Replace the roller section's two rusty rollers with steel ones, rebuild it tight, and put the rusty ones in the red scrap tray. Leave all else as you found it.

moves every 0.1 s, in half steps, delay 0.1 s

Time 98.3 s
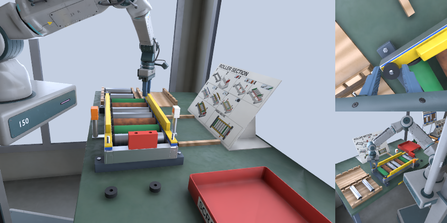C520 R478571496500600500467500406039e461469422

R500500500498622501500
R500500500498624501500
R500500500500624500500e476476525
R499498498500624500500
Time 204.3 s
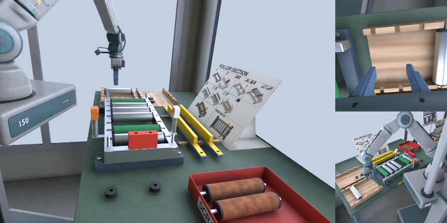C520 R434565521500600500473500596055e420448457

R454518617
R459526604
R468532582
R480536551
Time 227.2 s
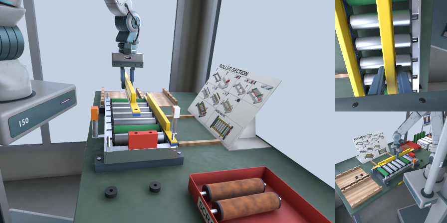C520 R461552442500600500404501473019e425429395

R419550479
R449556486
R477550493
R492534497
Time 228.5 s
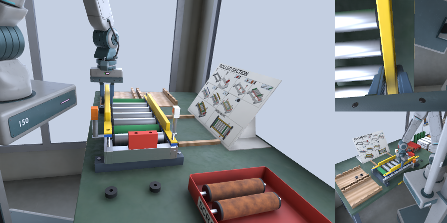C520 R446565437500600500404500473019e425430401

R500510500
R500510500
R499510498
R499510498
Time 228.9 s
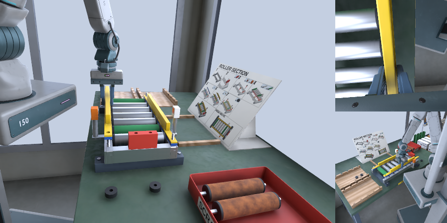C520 R446567437500600500404500473019e427431402

R500510500
R500510500
R500510500e514508502
R499510498e514508502
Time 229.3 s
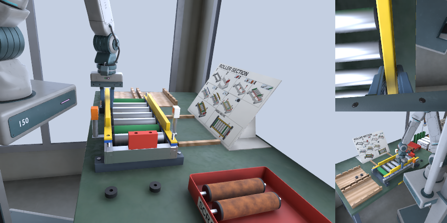C520 R446570437500600500404500473019e429432404

R499510498e510508506
R498510501e507506510
R498510501e507506510
R500508500e507506510
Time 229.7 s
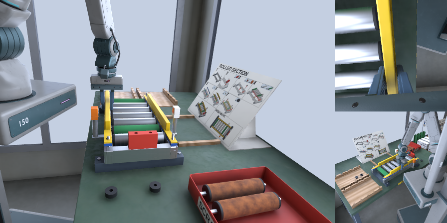C520 R446572437500600500404500473019e432433404

R502510499e505506511
R500510500e506506513
Re504506509
R499502498
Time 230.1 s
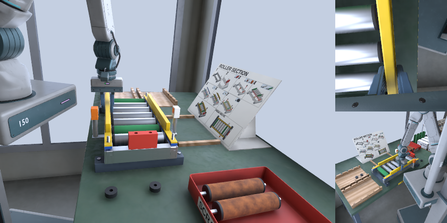C520 R447575437500600500404500473019e433435407

hold
hold
hold
R500500500500500500515
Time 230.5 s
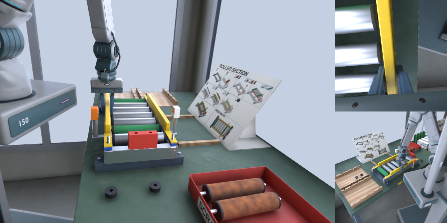C520 R446575437500600500404500473019e434435407

hold
hold
hold
R500490500
R500472500
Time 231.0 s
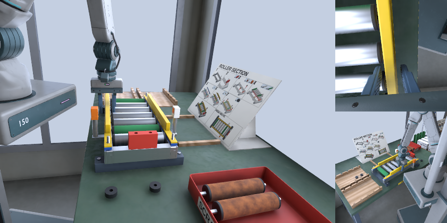C520 R446575437500600500404500473034e434435407

R500456500
R499446498
R501444506500498500512
R507442519500496500500
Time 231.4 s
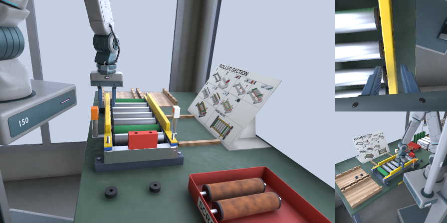C520 R446569437500600500404500473034e428431401

R515450546500488500500
R526466578501476502500
R533486606501462502500
R540496621500450500500
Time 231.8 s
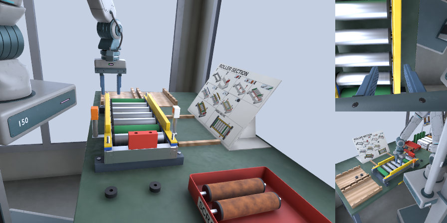C520 R449558446500600500406500465046e424429399

R540502627500444500500
R540504627500442500500
R540506627502442499500
R540506627502440499500
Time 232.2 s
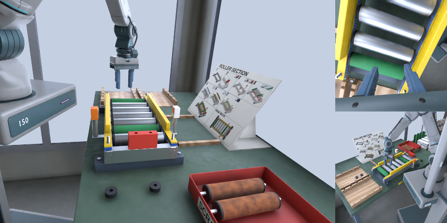C520 R457557470499600499426499433046e440440408

R540508627501440497500
R540512627501442497500
R539516625502442499500
R541520624502442499500
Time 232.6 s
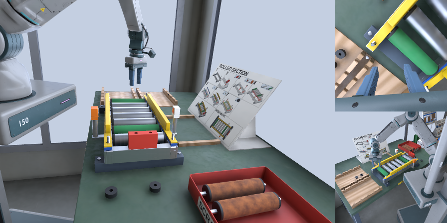C520 R466559496500600499459499409046e452455423

R541526624502442499500
R540534622501442497500
R539544619503442496500
R538556613503446496500
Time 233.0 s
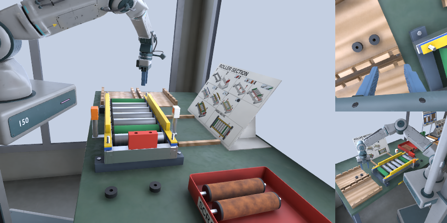C520 R474564521499600499499499400046e456475441

R531568594502456499500
R522578565502472499500
R514572535501486497500
R507552514
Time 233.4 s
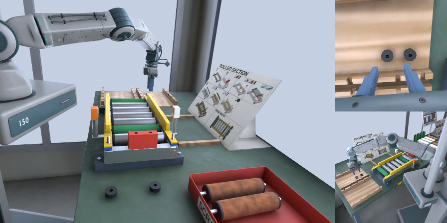C520 R479575539499600499528499404046e452497460

R502530504
R502512499
hold
R502498499502500499500
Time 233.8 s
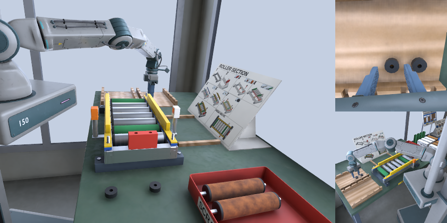C520 R481585542500600499532499405046e450503463

R500498500
hold
R500502500
R500514500
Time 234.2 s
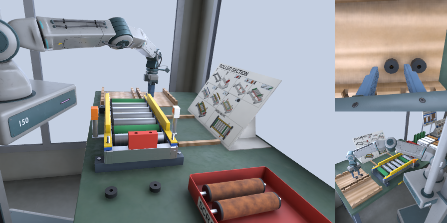C520 R481584542500600500532500405046e450503463

R499528498
R497530499
R499524498
R500512500
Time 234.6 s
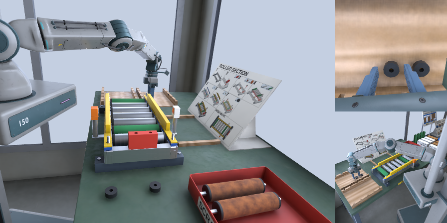C520 R481589542500600500532500405046e450505463

R500506500
R500500500e505508496
R499500498500500500475e505506496
hold
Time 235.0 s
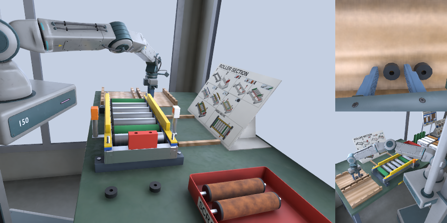C520 R480591542500600500532500405046e450507463

R500498500
hold
hold
hold
R500476500
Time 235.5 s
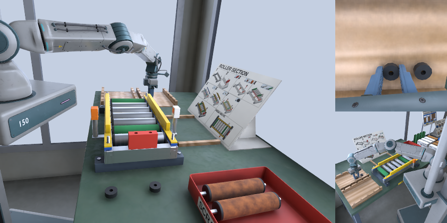C520 R481591542500600500532500405028e451507463

R496448497500496500500
R488414484500482500500
R472398465500466500500
R454396440500450500500
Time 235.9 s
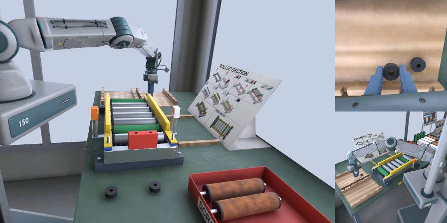C520 R480582541500600500536500407028e452500461

R438410421501438502500e531396406
R424432405499434503500e527408399
R421450398499434503500e519420400
R414464394498432501500e510428404
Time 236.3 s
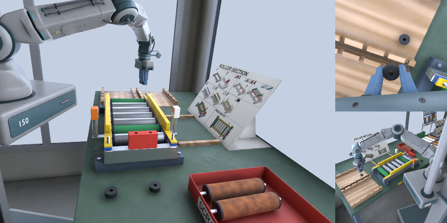C520 R468564527501600501569500428028e457479443

R414474393500432500500e506438406
R412482389500432500500e502448411
R414488388499434503500
R416496394499438503500
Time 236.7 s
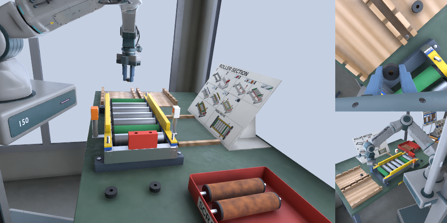C520 R451558505501600501594499467028e458465424

R421502403499446503500
R438520425498462501500
R459538451498478501500
R483542477
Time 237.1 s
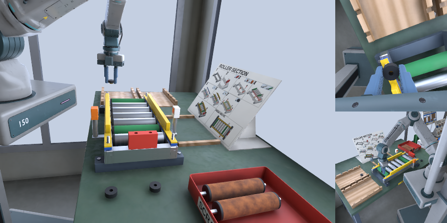C520 R436559486500600500600500503028e457459411

R494534492
hold
R497506499
R500500500502498499500
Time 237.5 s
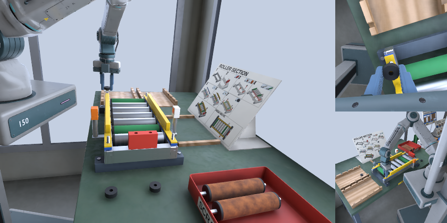C520 R434565483500600500600500507028e458461412

hold
R500500500500500500500
hold
R500502500
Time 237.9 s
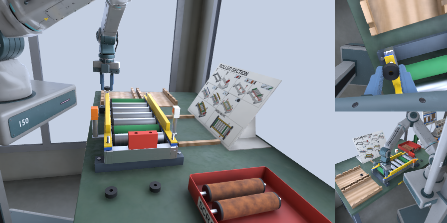C520 R434566483500600500600500508028e458461412

R503504501
R502508499
R500512500
R500514500
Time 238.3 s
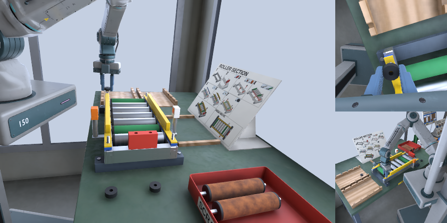C520 R434567483500600500600500507028e459462413

R500512500
R500510500
R500510500
R500512500
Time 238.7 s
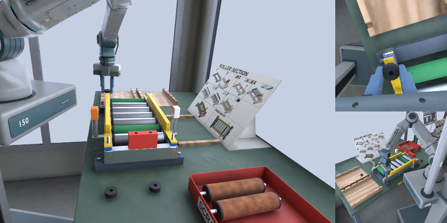C520 R434569483500600500600500507028e459463414

R500512500e508512503
hold
hold
hold
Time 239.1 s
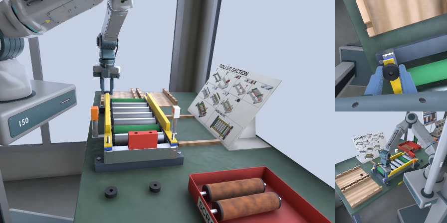C520 R434571483500600500600500507028e460464414

R502504499
R502506499500508500500
R502506499500548500500
R502508499498592501500
R502508499498618501500
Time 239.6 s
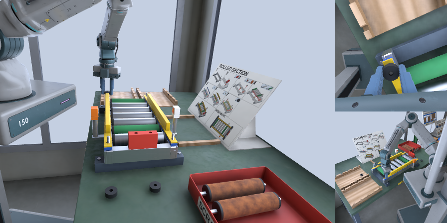C520 R434571483500600500599500487028e460463415

R502506499498626501500e474470519
R502506499498626501500
R502506499499626503500
R502506499499626503500
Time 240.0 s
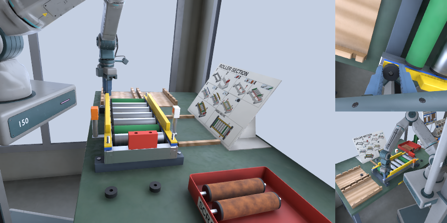C520 R434571483500600500564500423027e454457418

R502506499499626503500
R502506499498626501500e466472527
R504506498498626501500
R503506496499626503500
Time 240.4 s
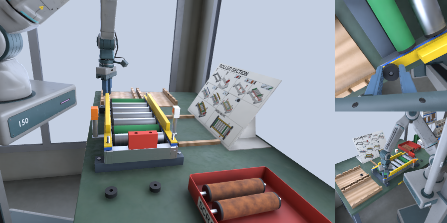C520 R434571484500600501472501404027e447450423

R503506496497626504500
R503508496497626504500
R503508496496626502500
R503506496498626501500
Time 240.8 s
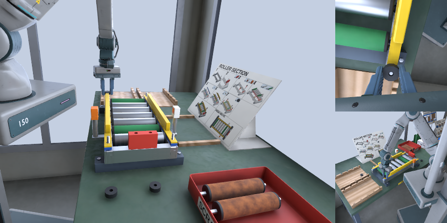C520 R434571484500600501409500459027e439444429

R503508496498626501500
R503508496496626502500
R503508496497626504500
R503508496499626503500e470492525
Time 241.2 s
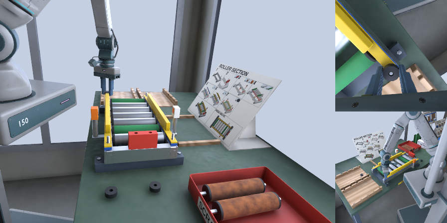C520 R434571484500600500410500543027e429440435

R503508496498626501500e468494526
R503508496498626501500
R503508496498626501500
R503508496498626501500
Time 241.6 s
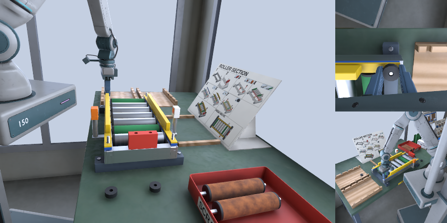C520 R434571484500600500475500597027e422438439

R503508496499626503500
R503508496501626502500
R503508496500626500500
R503508496498626501500
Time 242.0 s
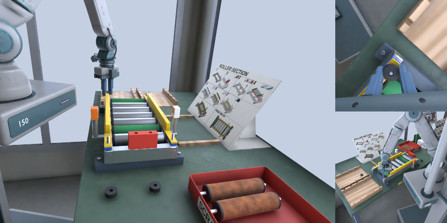C520 R434571484500600501558500582027e415437444

R503508496498626501500e473504526
R505508497498626501500
R505508497500622500500
R505508497500612500500
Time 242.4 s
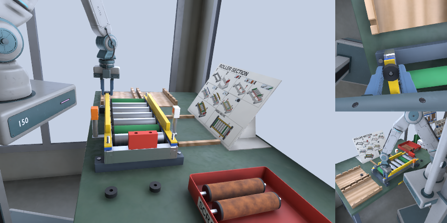C520 R433571484499600500600500509027e408436449

R505508497499592498515
R505506497499556498512
R502502499500524500500
hold
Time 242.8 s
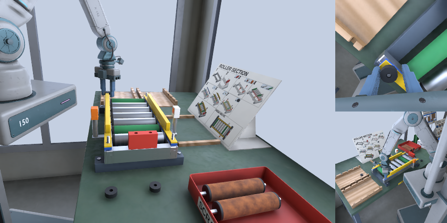C520 R434572483500600500590500457039e403437453

hold
hold
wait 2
R498494501
R495492504500492500500
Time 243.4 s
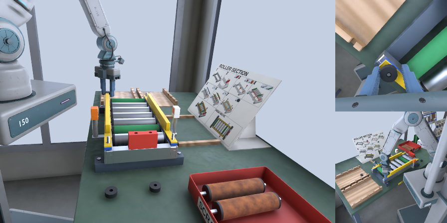C520 R434572483500600500590500456039e403437453

R495492504500452500500
R496498502500408500500
R500500500500382500500
R500500500500376500500
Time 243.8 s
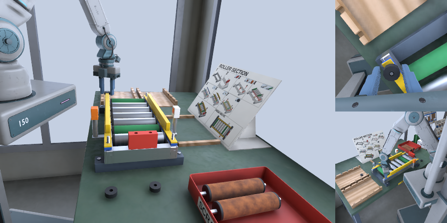C520 R433571484500600500599500486039e404436451

R500498500500376500500
R500500500500376500500
R500500500500378500500
R500500500500378500500
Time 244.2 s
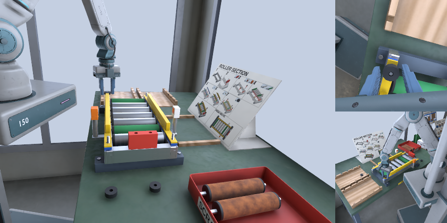C520 R433571484500600500574500567039e411436446

R500500500500376500500
R499500498500376500500
R498500501500378500500
R498500501500378500500
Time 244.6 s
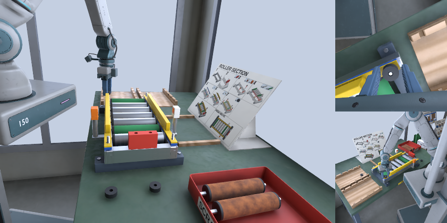C520 R433571484500600500497500600039e418437442

R500500500502376499500
R500500500502376499500
R499500498500378500500
R497500499500378500500
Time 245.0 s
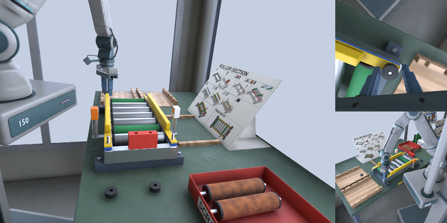C520 R433571484500600500422500563039e425438437

R500500500500378500500
R500500500502376499500e547520469
R500500500502376499500
R500500500502376499500
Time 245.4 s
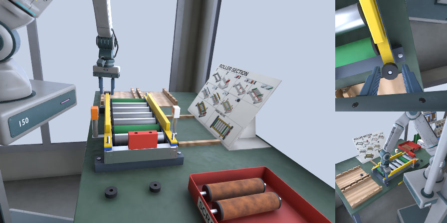C520 R433571484500600500402500481039e433441432

R499500498500378500500
R500500500502378499500
R500500500502376499500
R500500500501376497500
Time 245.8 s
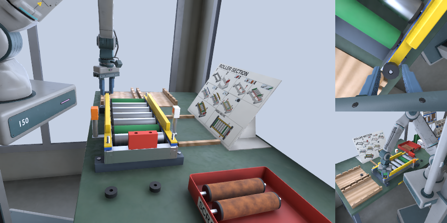C520 R433571484500600500450500413039e442446426

R500500500501376497500
R500500500502378499500
R499500498502378499500
R499500498502376499500e539540475
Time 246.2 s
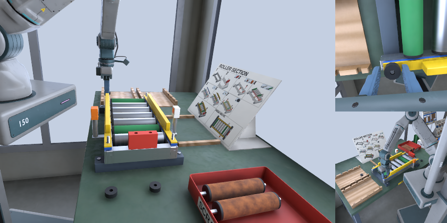C520 R433571484500600500534500406039e450453421

R500500500502376499500
R500500500502380499500
R500500500501392497500
R499500498499408498483
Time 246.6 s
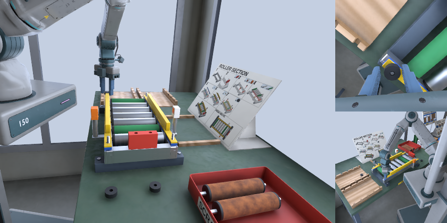C520 R434571484500600500593500464039e457460417

R500500500500444500500
R496500500501476502500
hold
R496500500501500502493
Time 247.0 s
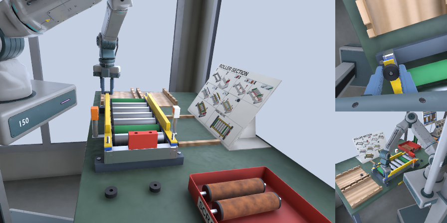C520 R434571484501600500600499507028e459463415

R496500500501502502504
hold
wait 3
R496500500498548501500e494492505
R496500500499596503500
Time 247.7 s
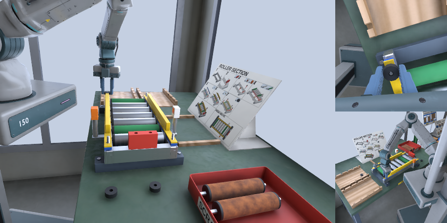C520 R434571484500600500600500508028e459463415

R496500500499624503500
R496500500499626503500
R496500500499628503500
R494500501499628503500e470468521
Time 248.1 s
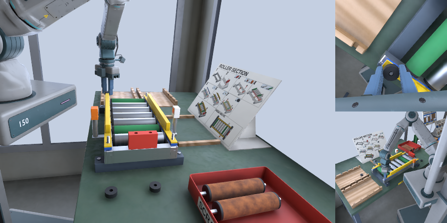C520 R434571484501600500579499439028e454457418

R494500501499626503500
R494500501500626504500
R495500503499628503500
R496500502501628502504
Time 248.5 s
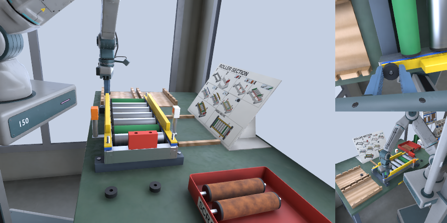C520 R434571483500600500505500400027e448451422

R496500502501626502500
R496502502499626503500
R496502502499626503500
R496502502499626503500
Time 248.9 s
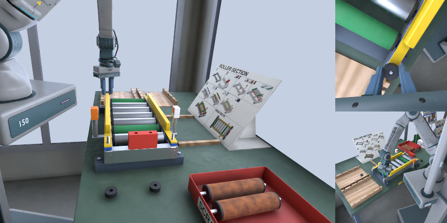C520 R434571484500600500427500432027e439444428

R496502502499626503500e464482526
R496502502499626503500
R496502502499626503500
R496502502499626503500
